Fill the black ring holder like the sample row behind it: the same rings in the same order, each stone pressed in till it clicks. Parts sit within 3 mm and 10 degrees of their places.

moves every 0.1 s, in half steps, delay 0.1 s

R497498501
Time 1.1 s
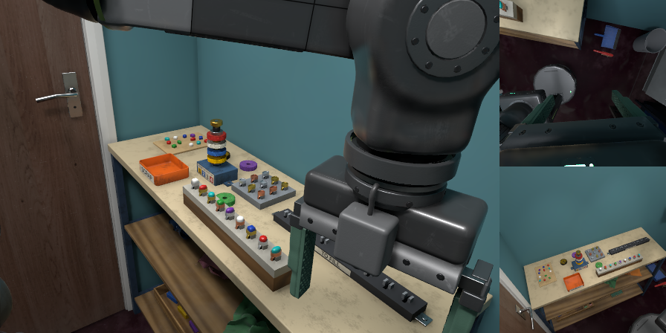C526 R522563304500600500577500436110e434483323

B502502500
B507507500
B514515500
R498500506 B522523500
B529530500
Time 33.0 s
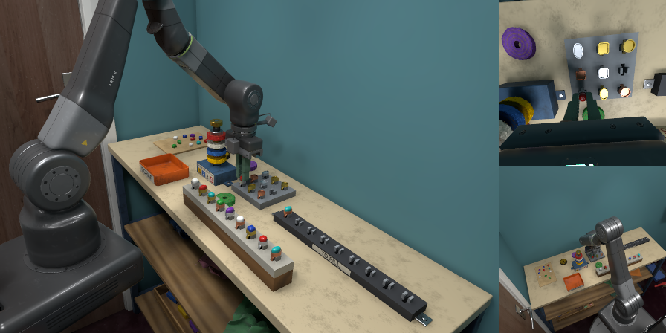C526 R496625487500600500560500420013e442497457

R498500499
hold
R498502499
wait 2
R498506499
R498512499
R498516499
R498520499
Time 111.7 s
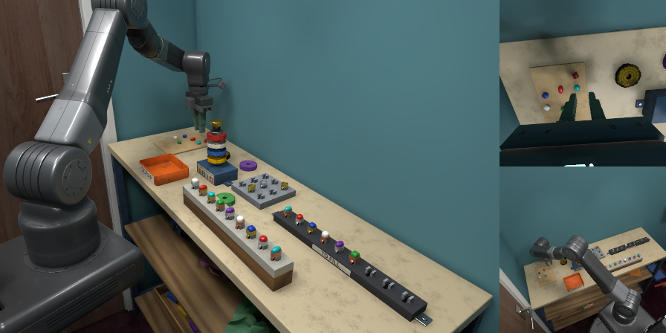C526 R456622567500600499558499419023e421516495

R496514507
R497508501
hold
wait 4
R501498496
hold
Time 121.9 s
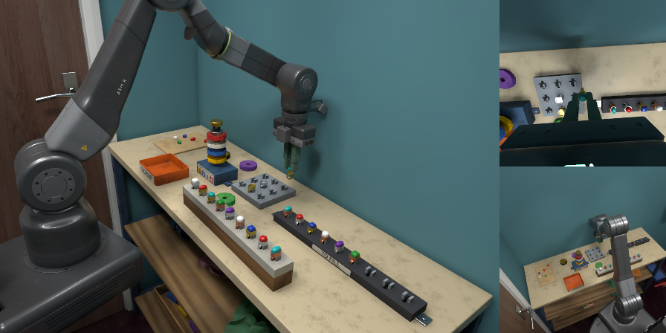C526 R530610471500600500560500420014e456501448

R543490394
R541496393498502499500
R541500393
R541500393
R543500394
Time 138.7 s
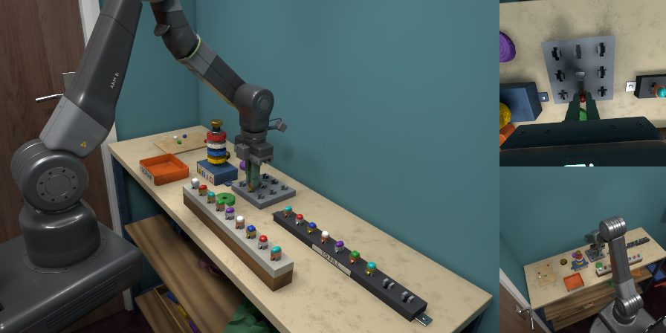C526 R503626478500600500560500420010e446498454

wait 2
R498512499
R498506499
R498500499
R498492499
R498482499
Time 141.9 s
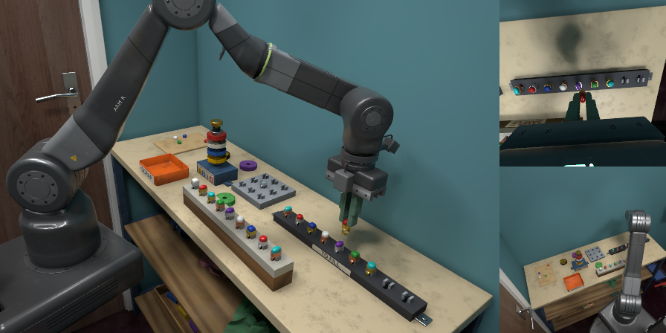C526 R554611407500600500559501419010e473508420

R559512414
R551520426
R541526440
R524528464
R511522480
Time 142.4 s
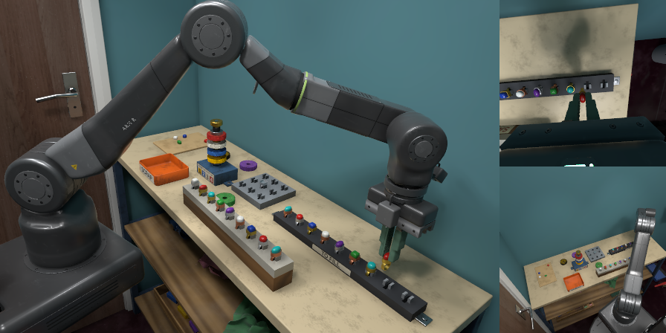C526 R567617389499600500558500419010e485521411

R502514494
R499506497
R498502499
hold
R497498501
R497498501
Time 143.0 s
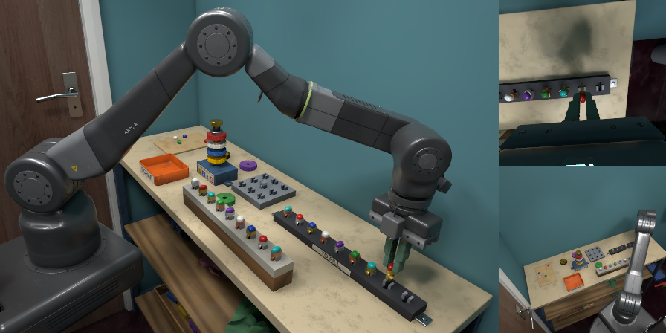C526 R567619388500600500558500419010e486522411

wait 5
R498502499
R498506499
R498508499
R498510499
R498514499
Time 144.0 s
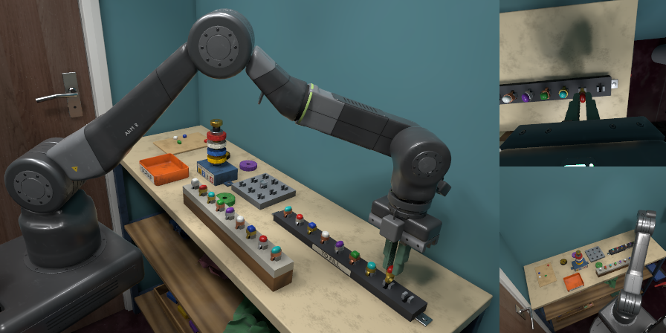C526 R567621388500600500558500419010e486523411

R497516501
R496518501
R496516501
R498510499
R498504499500500500510
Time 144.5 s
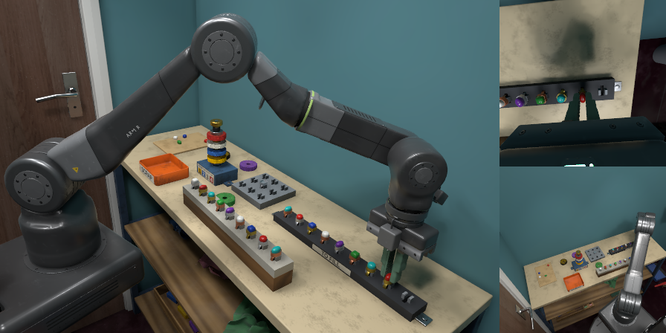C526 R567626388500600500558500419010e488525411

hold
hold
hold
hold
hold
R497482501
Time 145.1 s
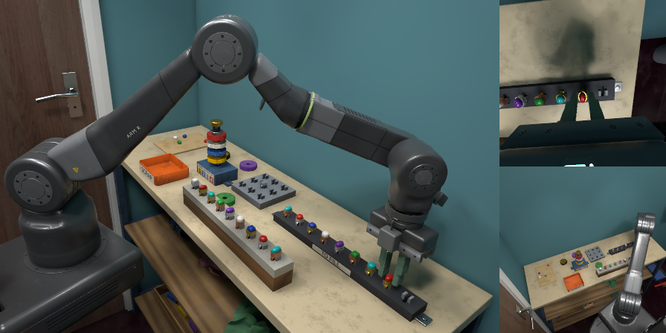C526 R567626388500600500558500419020e488525411

R492466506501500498503
R471458524
R445460545
R427466563
R416474570
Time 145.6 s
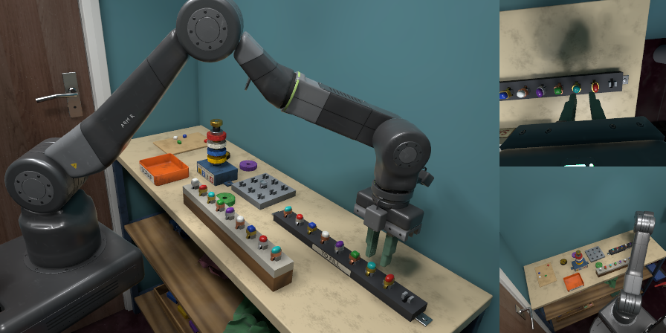C526 R558617397501600500558499419023e478513415

R413480575499502502500
R413484575
R413486575500504500500
R413488575502504501500
R413486575502504501500
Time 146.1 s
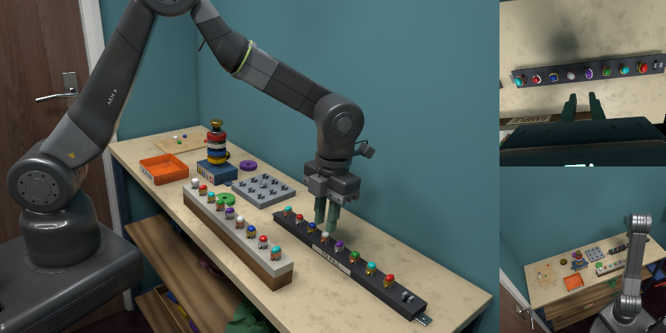C526 R535613417500600500556499417023e461499424

R413488575500506500500
R413488575500508500500
R413488575502508501500
R413486575502510501500
R410486576499510502500
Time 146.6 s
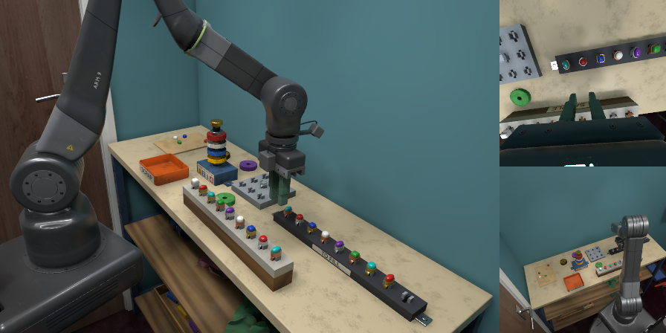C526 R512610437501600500550500413023e442490431

R412488577499512502500
R413488575502514501500
R413488575502514501500
R413488575502514501500
R415488575500516500500
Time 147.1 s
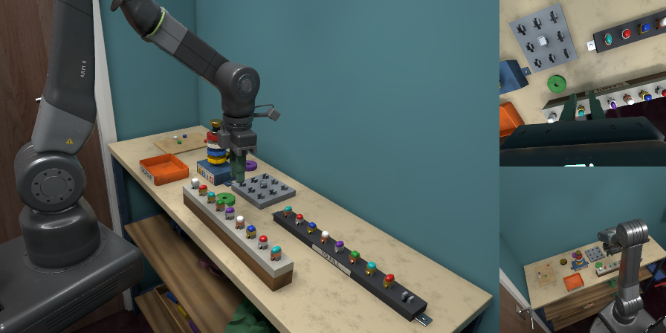C526 R488607457501600500539499408023e425485434

R415488575500516500500
R415490580501516503500
R418492583501518503500
R424494587502518501500
R429496590502518501500
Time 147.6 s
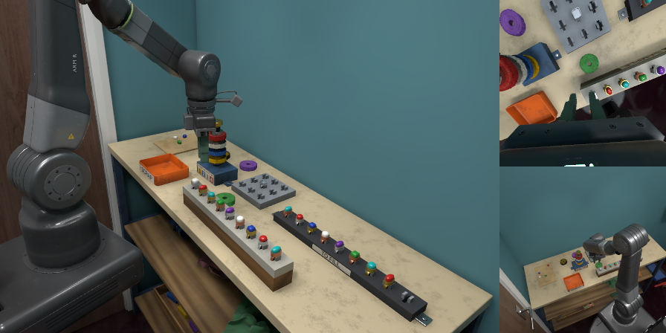C526 R464605481501600499522499402023e414483436

R436500595502516501500
R443504599502516501500
R448508603501516503500
R455512607501516503500
R462514610502514501500
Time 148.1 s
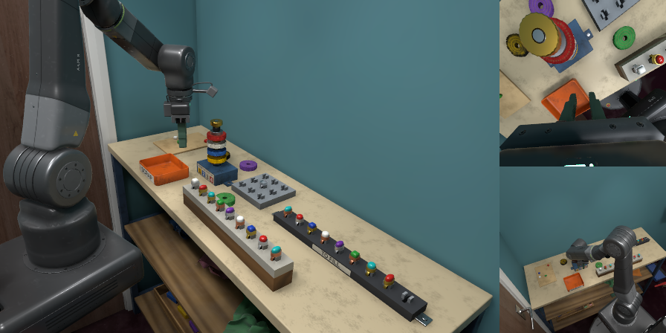C526 R451606505500600499509499400023e412486448

R468518612502514501500
R472520611500514500500
R474520612500512500500
R474520612502510501500
R475520610502508501500
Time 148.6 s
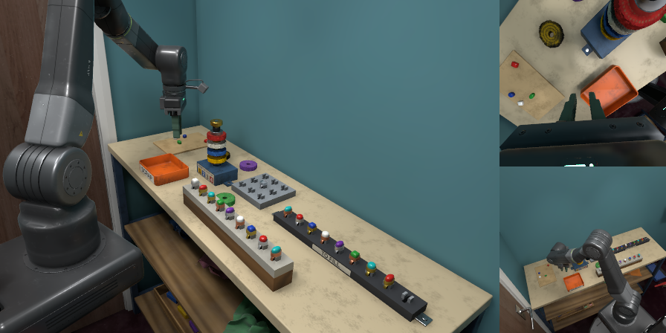C526 R443612534500600499497499400023e412495470

R476520608502508501500
R476520608502506501500
R476522608502504501500
R476524606502504501500
R478526594
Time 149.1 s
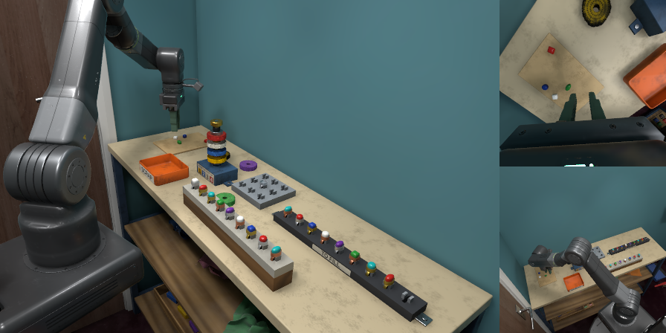C526 R436618564500600499491499400023e410510490

R482526580502502501500
R487522555
R492516531
R498510514
R501506504
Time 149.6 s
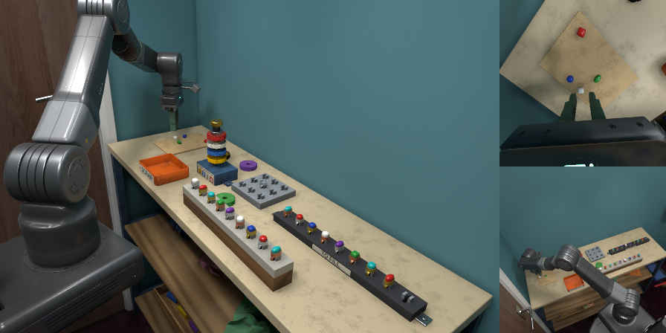C526 R433624578500600499491499400023e409520500

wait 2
R499498497
hold
R501504498
R500514500
R500522500500502500500
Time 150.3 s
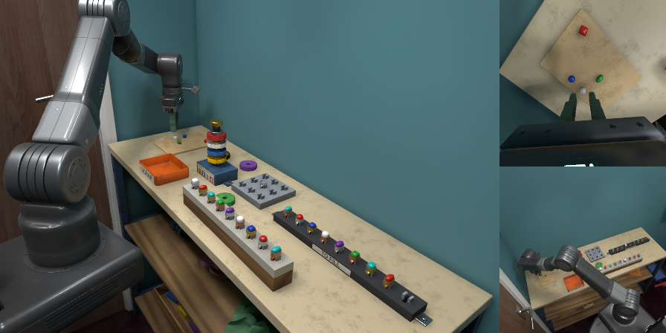C526 R433625578500600500491500400023e409521501

R499526497
R499524497
R501518498
R501512498
R501506496
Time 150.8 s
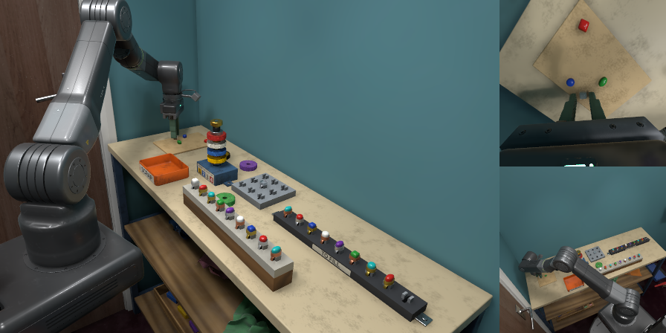C526 R433631578500600500490500401023e409524503

R499502497
R501500498
R501498498500500500477
hold
hold
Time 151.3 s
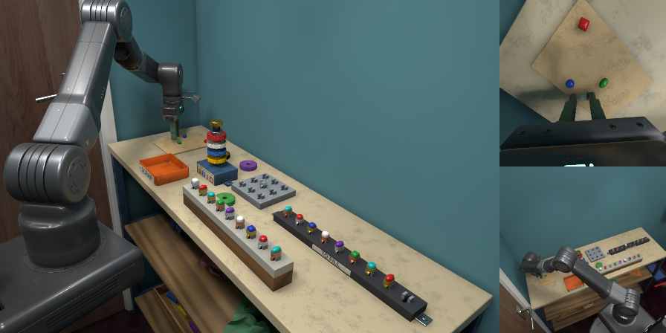C526 R433632578500600499490499401023e409524504

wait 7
R501498496
hold
hold
hold
R501482498
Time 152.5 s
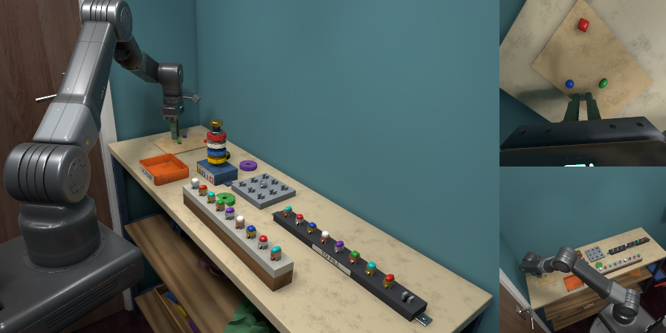C526 R433632578500600499490499401013e409524503

R504462495
R520444483
R541438471500498500500
R565450456
R581466444500496500500
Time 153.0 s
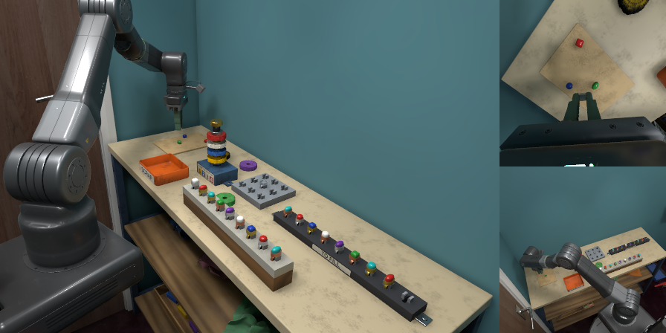C526 R441620573500600500491500400013e413516497

R592480437500494500500
R594486436500492500500
R593492433500488500500
R592494431501484498500
R589496428499480497500
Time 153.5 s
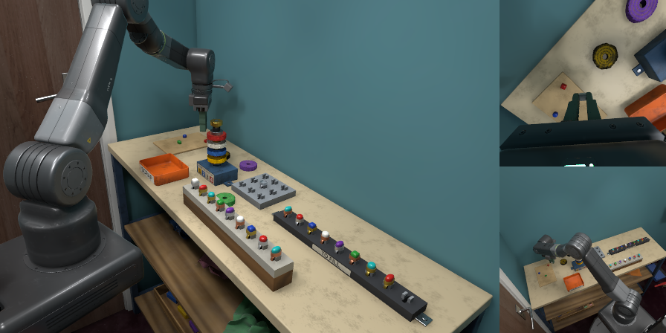C526 R466617556500600500500500400013e425510488

R583496424498476499500
R579496418500474500500
R574496415500472500500
R569496411500470500500
R564498407500470500500
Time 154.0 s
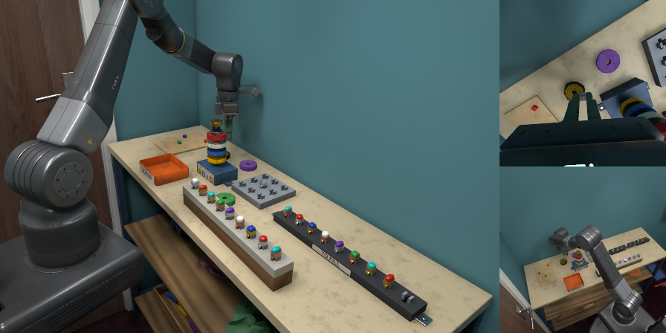C526 R487616534499600500525500403013e435506477

R559496401501470498500
R552496399499472497500
R546496397498474499500
R542498396498476499500
R543502394500478500500
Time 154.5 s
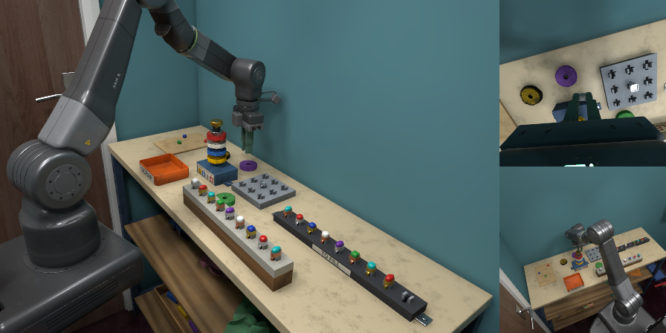C526 R501616508500600500549500413013e442500464

R540506397500482500500
R537512407498486499500
R529518423498488499500
R519522449
R509520471500496500500
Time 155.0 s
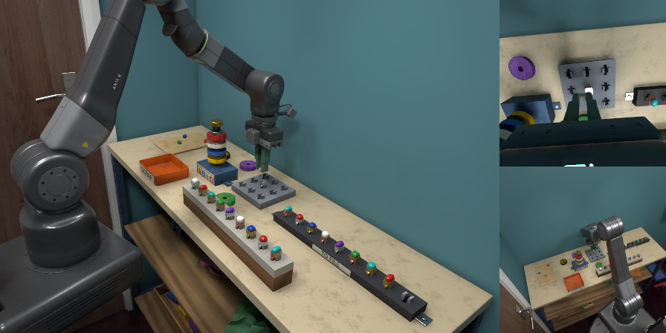C526 R510620486500600500559500419013e448499456

R504514489
R501506496
R498502499501500498500
hold
hold
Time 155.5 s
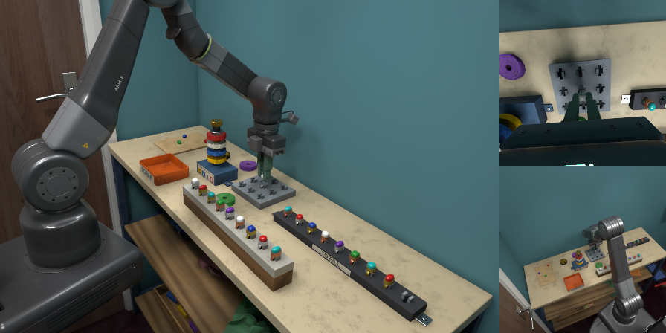C526 R511622484500600500560500420013e449500456

hold
hold
hold
R497498501
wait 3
R498510499
R496518499
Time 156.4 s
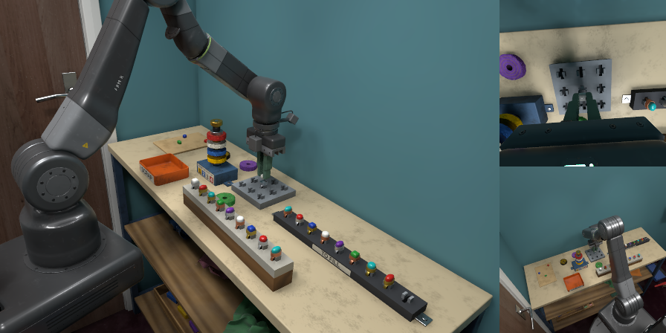C526 R511622485500600500560500420013e449500456

R496516499
R499506497
R499502497
hold
R498500499
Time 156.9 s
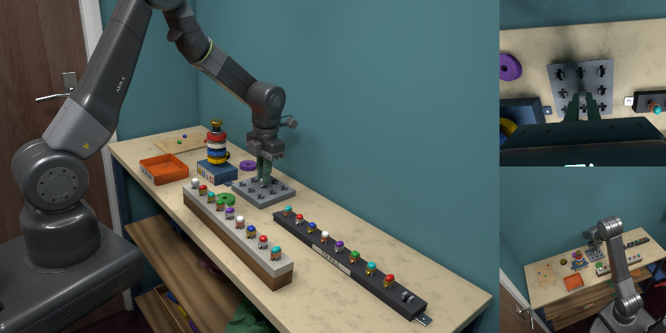C526 R511625484500600500560500420013e450501457

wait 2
R498506499
R498512499
R498516499
R498518499
R498518499
hold
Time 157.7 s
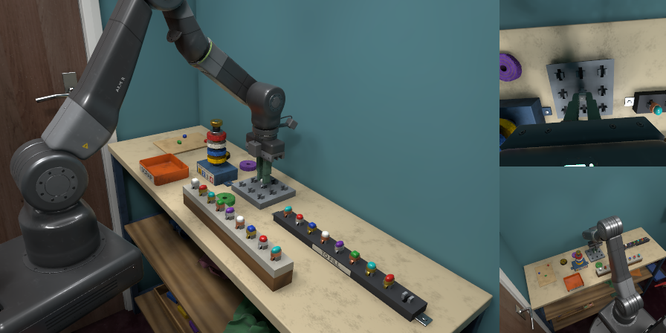C526 R511626484501600500560500420013e451502457

R498512499
R498506499
R498500499
R498494499
R498484499
R498476499
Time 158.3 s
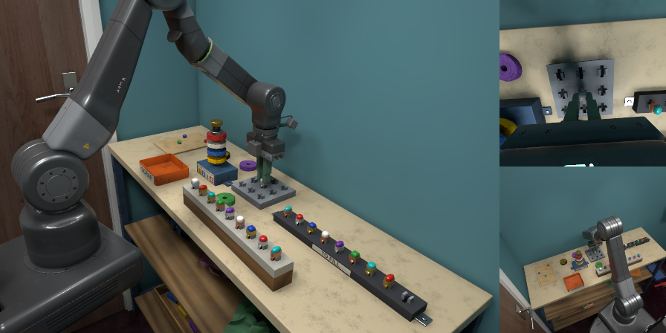C526 R511624485500600500560500420013e450501457

R498474499
R498478499
R498486499
hold
hold
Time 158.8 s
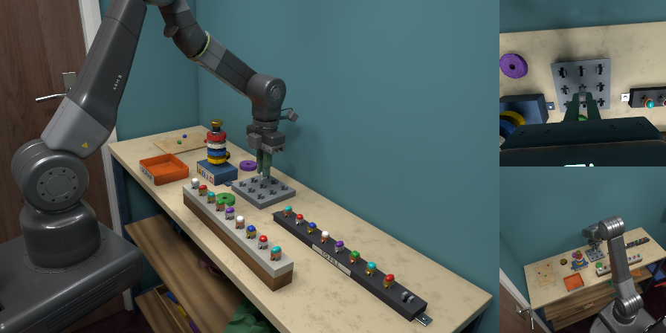C526 R510620485500600500560500420013e448499455

hold
R499482497
R502466494
R512456475
R527456450
R540464427
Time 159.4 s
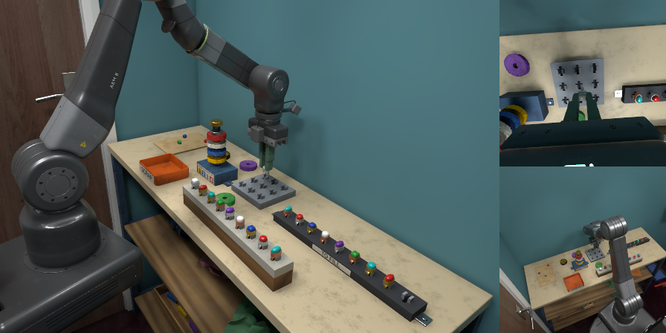C526 R514612479500600500560500420013e446496450

R549478413
R556490407
R554494404
R554498404
R554500406
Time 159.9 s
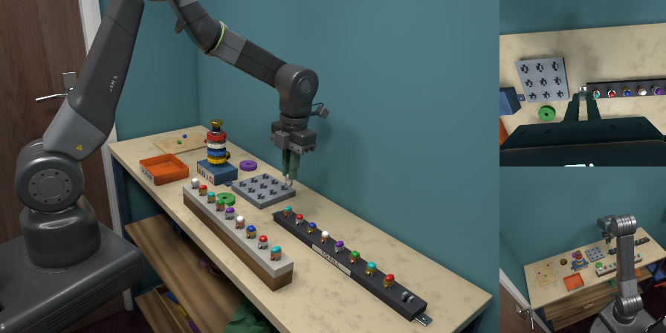C526 R528609455500600501560501420013e454497440

R554500406
R554498406498502499500
R554500406
R554500406
R552500405
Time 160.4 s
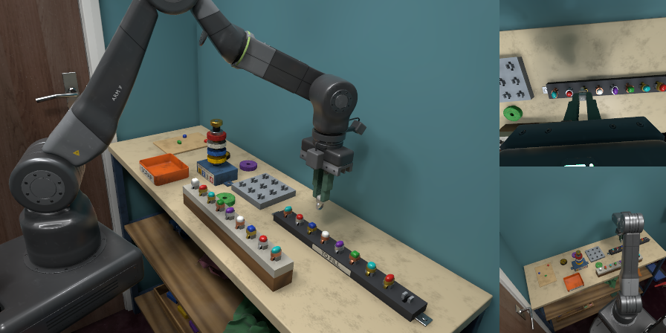C526 R545610427500600500559500420013e465502430

R554500406
R554500406
R554500406500502500500
R553500408
R553502408
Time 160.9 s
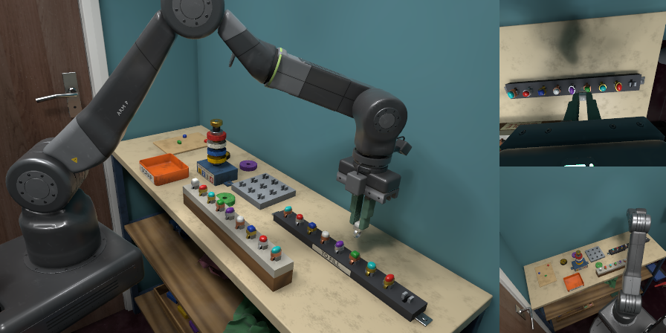C526 R559610404499600500559501419013e476511419

R553508408
R550514409
R545522420
R536526436
R521526461499502497500
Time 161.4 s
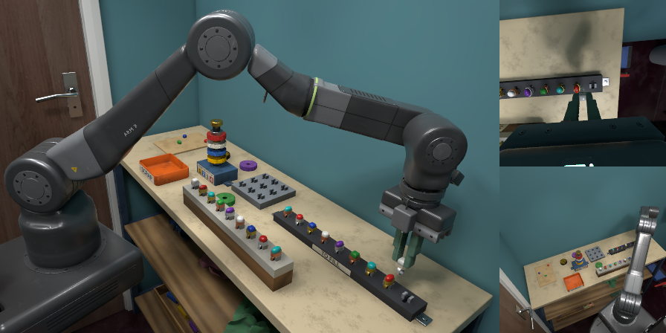C526 R572615382499600500559501419013e488526408

R508522482
R500514494
R499508497
hold
hold
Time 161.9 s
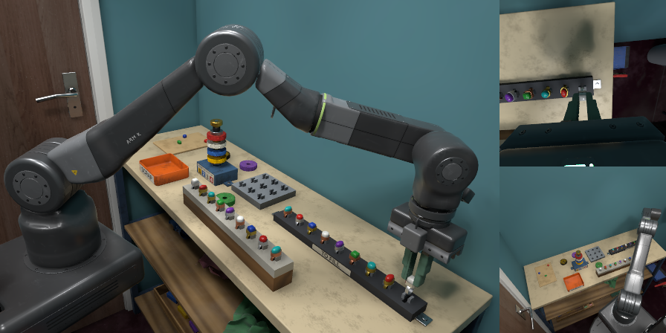C526 R573619380500600500558500419013e490528406

hold
hold
hold
R497496501
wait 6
R496502501
R496506501
R497508501
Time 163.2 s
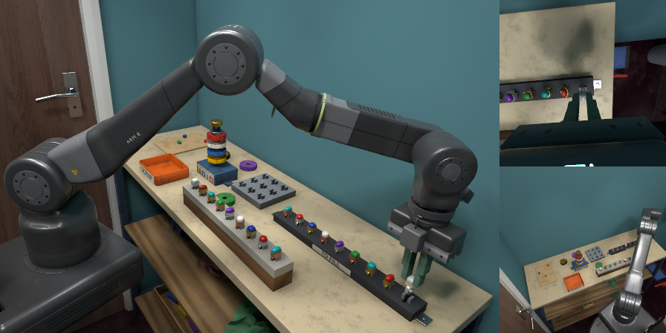C526 R573620380500600500558500419013e490528406

R498510499
R498514499
R496518499
R497520501
R497516501
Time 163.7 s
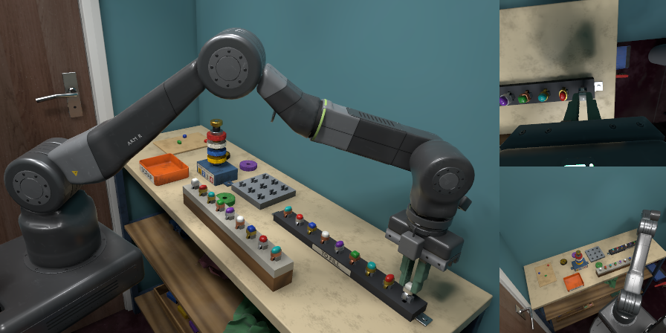C526 R573624380500600500558500419013e491530406

R498510499
R498504499500500500510
hold
hold
hold
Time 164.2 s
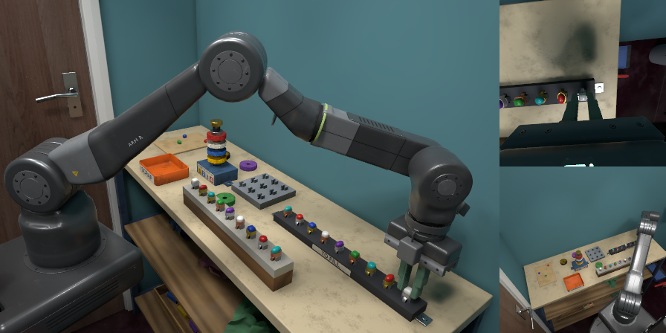C526 R573626380500600500558500419023e491531406

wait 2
R497480501
R496460501500500500527
R488432498
R477412495
R453408489
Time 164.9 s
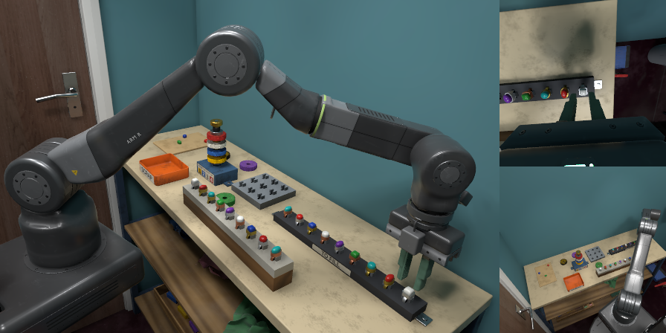C526 R571613379500600500558500419046e487524406

R431420486
R427434485
R439442487
R461456491
R480468498
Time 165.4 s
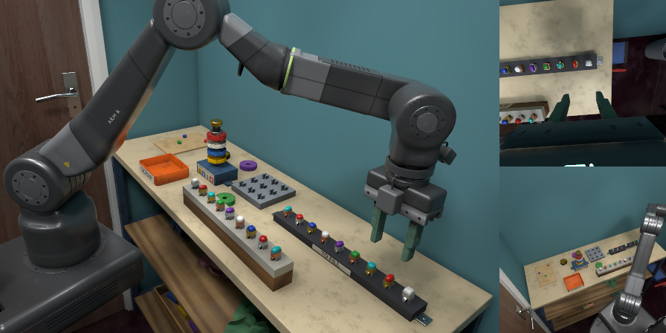C526 R557597376501600500558499419050e473509406

R494482500
R498488499
hold
hold
hold
